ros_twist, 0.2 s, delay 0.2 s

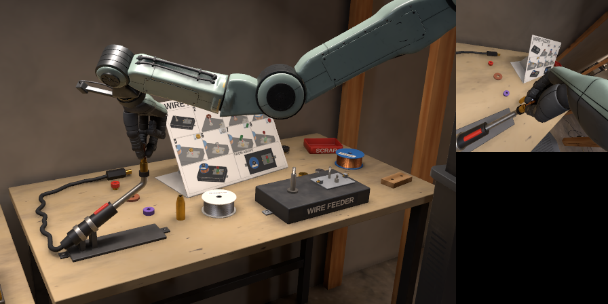R 395 594 237, 0 0 -100, 80 -60 0, 0, tips 19 45 148, 31 64 149, 7 61 149, -13 51 67. Base. Camera -801 703 675, 91 -24 -35, -25 -97 2

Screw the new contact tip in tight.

twist: {linear: {x: 0.001, y: 0.004, z: 0.006}, angular: {x: 0.00, y: 0.00, z: 0.00}}
gripper: {position: 0.000}
thumb: {thumb_x: 0.005, thumb_y: 0.023, thumb_z: -0.009}
index: {index_x: 0.000, index_y: -0.008, index_z: -0.004}
middle: {middle_x: -0.004, middle_y: -0.008, middle_z: -0.006}
ring: {ring_x: 0.000, ring_y: 0.000, ring_z: 0.000}
cmd_vel: {linear: {x: 0.000, y: 0.000}, angular: {z: 0.00}}
